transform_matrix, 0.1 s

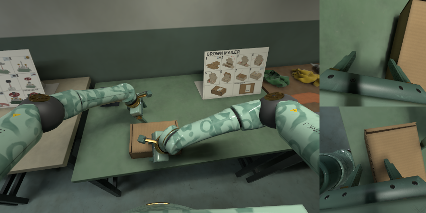R 353 24 81, 20 39 -90, 97 4 24, 61. L 567 59 76, 14 -33 -93, -99 -4 -14, 90. Base. Camera 113 -4 671, 64 -3 -76, -4 -100 0
right matrix: -0.132 0.970 0.204 0.353 0.921 0.044 0.387 0.024 0.367 0.239 -0.899 0.081; gripper: 0.061
left matrix: -0.007 -0.990 0.144 0.567 -0.943 -0.041 -0.332 0.059 0.334 -0.138 -0.932 0.076; gripper: 0.090
base: 0.000 0.000 0.000

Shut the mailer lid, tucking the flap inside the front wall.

right matrix: -0.131 0.971 0.202 0.353 0.921 0.044 0.386 0.024 0.366 0.236 -0.900 0.083
left matrix: -0.007 -0.990 0.143 0.570 -0.942 -0.041 -0.332 0.060 0.334 -0.138 -0.932 0.080
